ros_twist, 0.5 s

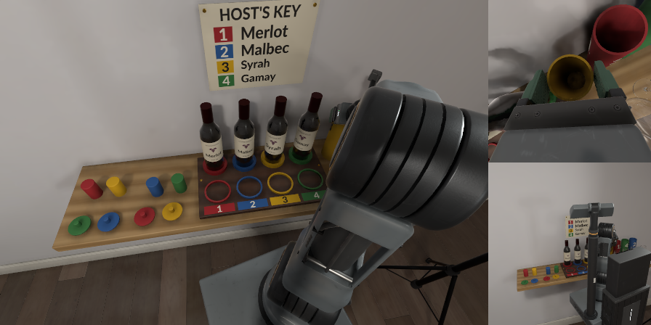R 394 -331 161, 63 -39 -67, -53 -85 -1, 75. Base. Camera 11 139 592, 59 -23 -77, -36 -93 0

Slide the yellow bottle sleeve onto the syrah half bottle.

twist: {linear: {x: 0.001, y: 0.000, z: -0.001}, angular: {x: -0.01, y: 0.00, z: 0.00}}
gripper: {position: 0.036}
cmd_vel: {linear: {x: 0.000, y: 0.000}, angular: {z: 0.000}}
